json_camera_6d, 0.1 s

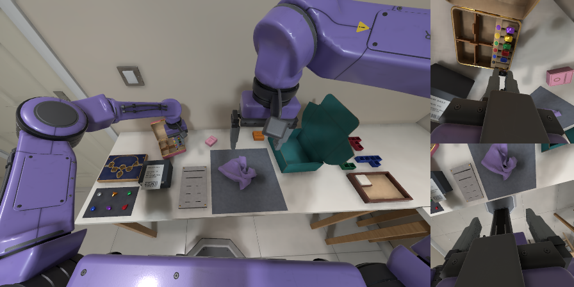R 96 -3 343, 0 63 78, 100 2 -2, 94. L -181 -7 739, 0 63 77, 91 -33 27, 15. Base. Camera 644, 0 -63 -78
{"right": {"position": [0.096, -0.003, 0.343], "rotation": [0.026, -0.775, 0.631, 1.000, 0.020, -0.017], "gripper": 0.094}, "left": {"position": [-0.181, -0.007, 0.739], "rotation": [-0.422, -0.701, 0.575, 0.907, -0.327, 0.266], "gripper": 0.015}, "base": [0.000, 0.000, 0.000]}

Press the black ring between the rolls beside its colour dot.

{"right": {"position": [0.096, -0.003, 0.343], "rotation": [0.026, -0.775, 0.632, 1.000, 0.020, -0.017], "gripper": 0.094}, "left": {"position": [-0.181, -0.006, 0.740], "rotation": [-0.421, -0.703, 0.574, 0.907, -0.327, 0.266], "gripper": 0.000}, "base": [0.000, 0.000, 0.000]}
